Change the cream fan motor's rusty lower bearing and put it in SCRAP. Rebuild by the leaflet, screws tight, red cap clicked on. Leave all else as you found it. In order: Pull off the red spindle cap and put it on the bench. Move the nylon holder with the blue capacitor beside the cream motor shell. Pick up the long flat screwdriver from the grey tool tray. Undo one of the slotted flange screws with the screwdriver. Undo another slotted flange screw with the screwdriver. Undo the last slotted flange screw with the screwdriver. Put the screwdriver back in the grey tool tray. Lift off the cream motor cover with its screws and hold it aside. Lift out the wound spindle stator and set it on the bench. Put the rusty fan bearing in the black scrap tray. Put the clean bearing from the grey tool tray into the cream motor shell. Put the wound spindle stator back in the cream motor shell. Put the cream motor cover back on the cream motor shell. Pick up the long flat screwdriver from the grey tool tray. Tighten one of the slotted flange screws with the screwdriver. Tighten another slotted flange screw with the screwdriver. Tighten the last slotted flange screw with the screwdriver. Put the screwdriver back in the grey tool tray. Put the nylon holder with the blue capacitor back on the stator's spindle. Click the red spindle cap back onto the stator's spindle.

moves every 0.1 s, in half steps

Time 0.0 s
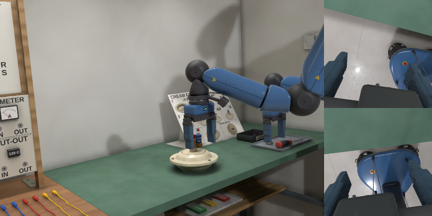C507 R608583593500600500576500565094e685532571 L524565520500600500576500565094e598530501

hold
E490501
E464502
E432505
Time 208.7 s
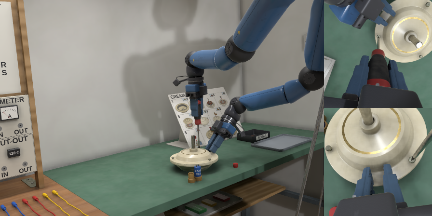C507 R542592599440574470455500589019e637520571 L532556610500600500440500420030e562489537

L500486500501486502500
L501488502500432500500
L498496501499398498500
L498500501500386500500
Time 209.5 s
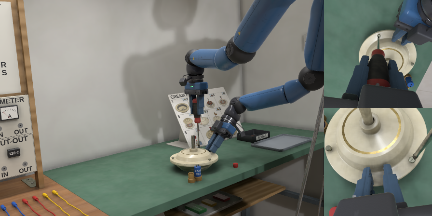C507 R542592599440574470455500589019e637520571 L532554610500600500561500421030e563490536

L500502500500384500500
L500502500500382500500
L500500500502382499500
L500500500502384499500
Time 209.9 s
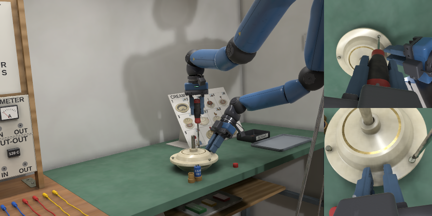C507 R542592599440574470455500589019e637520571 L532554610500600501600500509030e563491536

L500502500499384498500
L500502500499384498500
L501502502500390500500
L500502500500432500500
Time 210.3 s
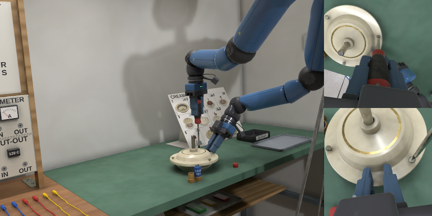C507 R542592599440574470455500589019e637520571 L533555610500600500562500579030e563490536

L500500500500476500500
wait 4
L498500501
hold
hold
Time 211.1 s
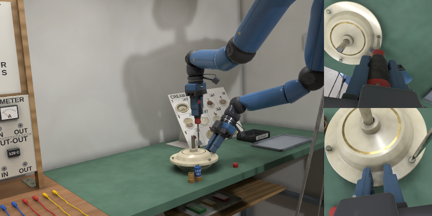C507 R542592599440574470455500589019e637520571 L532555610500600500558500581030e563490536

hold
L498508501500514500500
L498514501500534500500
L499510503500570500500
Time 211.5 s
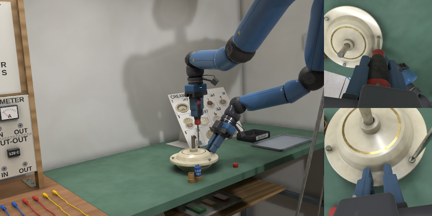C507 R542592599440574470455500589019e637520571 L532556610500600500572500569030e562490537

L500508500500602500500
L500508500500616500500
L500508500500618500500
L500508500500618500500
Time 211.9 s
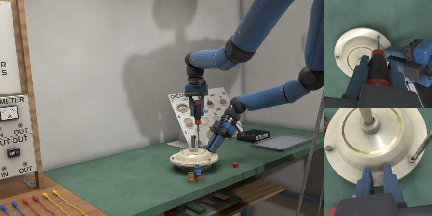C507 R542592599440574470455500589019e637520571 L532556610500600500599500490030e562489537

L498508501500618500500
L498508501500618500500
L500508500500620500500
L500508500501620502500
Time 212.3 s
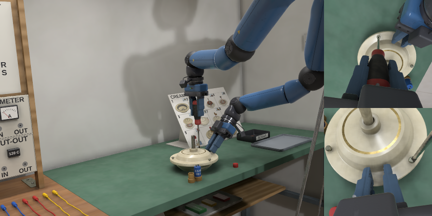C507 R542592599440574470455500590019e637520571 L532556610500600500554500416030e562489537

L500508500501618502500
L498504501501618502500
L498500501501608502500
L498494501500552500500
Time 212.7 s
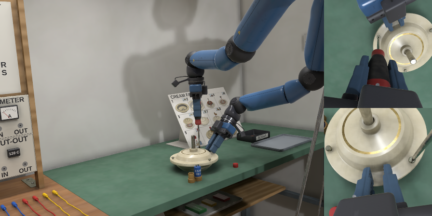C507 R542592599440574470455500589019e637520571 L533556610500600500477500403030e563490537

L498486501500486500500
L498488501501432502500
L499498498500398500500
L499500498500386500500
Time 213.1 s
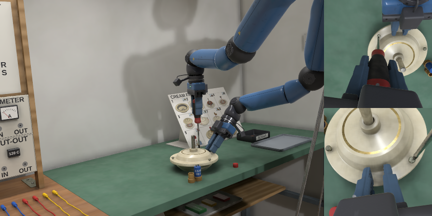C507 R542592599440574470455500589019e637520571 L532554610500600500533500406030e563490537

L498500501500384500500
L500500500500384500500
L500500500500384500500
L500502500500382500500
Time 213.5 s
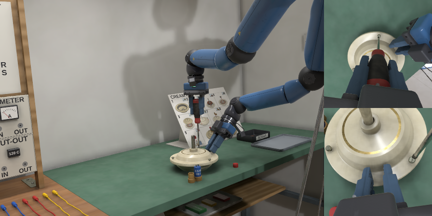C507 R542592599440574470455500589019e637520571 L532554610499600500594501466030e563490536

L500500500502382499500
L500500500502384499500
L500502500499384498500
L500502500499382498500
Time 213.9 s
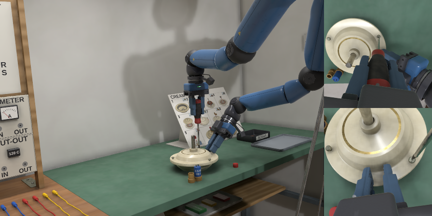C507 R542592599440574470455500589019e637520571 L532554610500600500586500552030e563490536

L500502500500382500500
L500502500500384500500
L501500502500392500500
L501500502500432500500
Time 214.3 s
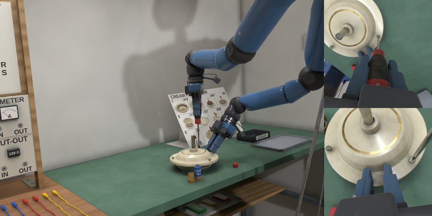C507 R542592599440574470455500589019e637520571 L533555610500600500521500598030e563490536

hold
hold
L498500501500500500500
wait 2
L500500500500498500500
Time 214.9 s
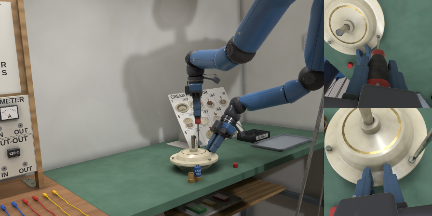C507 R542592599440574470455500589019e637520571 L533555610500600500517500599030e563490537

L501500497500500500500
L501506497500512500500
L500512500500532500500
L498510501500568500500
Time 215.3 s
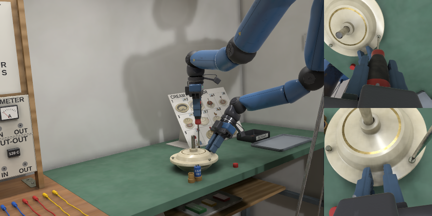C507 R542592599440574470455500589019e637520571 L533555610500600500527500596030e563490536

L498512501500602500500
L498512501500616500500
L498512501500618500500
L498512501502618499500
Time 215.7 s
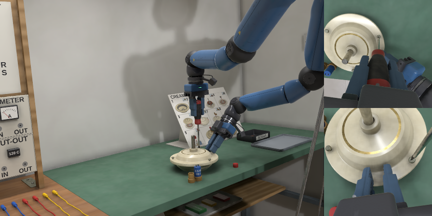C507 R542592599440574470455500590019e637520571 L532555610500600500589500546030e563490537

L498512501502620499500
L500512500500620500500
L500512500500620500500
L500512500500618500500
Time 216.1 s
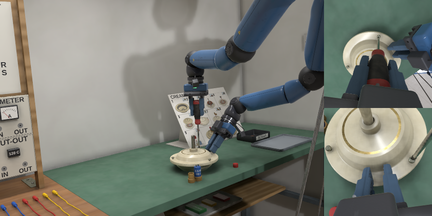C507 R542592599440574470455500590019e637520571 L532555610500600500591500459030e562490537

L500512500500618500500
L500512500500620500500
L500512500500620500500
L500512500500618500500
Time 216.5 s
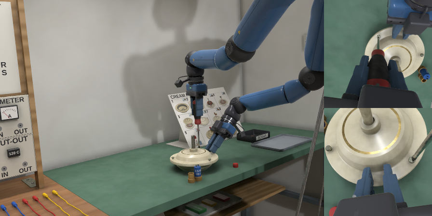C507 R542592599440574470455500590019e637520571 L532555610500600500535500407030e562489537

L500510500500618500500
L500508500500620500500
L500504500500608500500
L500496500500552500500
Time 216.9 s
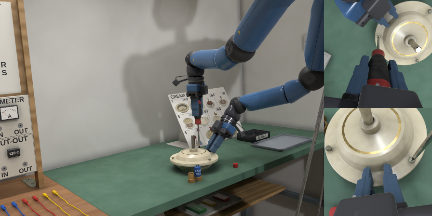C507 R542592599440574470455500590019e637520571 L533555610500600500450500413030e563489537

L499490498500488500500
L498490501500432500500
L498496501500398500500
L498500501500386500500
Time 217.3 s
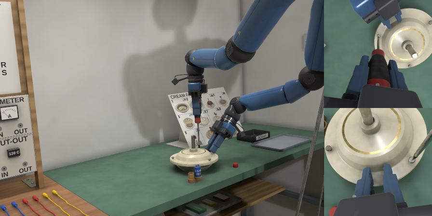C507 R542592599440574470455500589019e637520571 L532554610500600500469500405030e563490537

L499500498500384500500
L499500498500384500500
L500502500500384500500
L498500501500382500500
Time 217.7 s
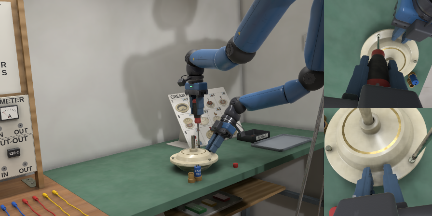C507 R542592599440574470455500589019e637520571 L532554610500600500554500416030e563490536

L498500501500382500500
L500500500500384500500
L500502500500384500500
L500502500500382500500
